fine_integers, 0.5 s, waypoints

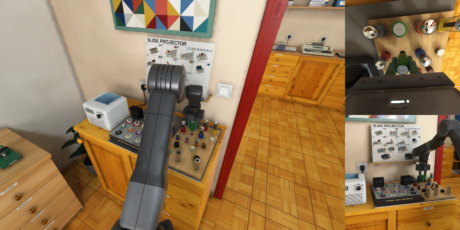R 551 -424 79, 0 0 -100, -76 -65 0, 30. Base. Camera -86 -36 689, 75 -31 -58, -38 -92 0
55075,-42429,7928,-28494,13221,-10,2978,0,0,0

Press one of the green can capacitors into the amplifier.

57692,-39436,18279,-28491,13218,17,35,1,2,0
